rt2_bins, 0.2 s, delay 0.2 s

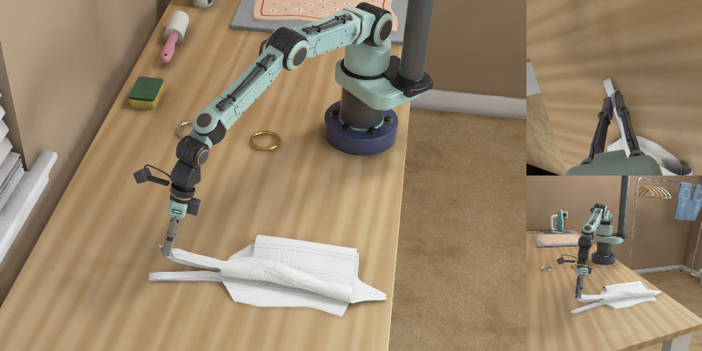R 588 134 62, 35 5 -94, -60 -75 -27, 5. Camera 1136 1229 1216, -45 -64 -63, -82 57 1

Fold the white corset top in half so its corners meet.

0 129 128 126 128 128 129 173
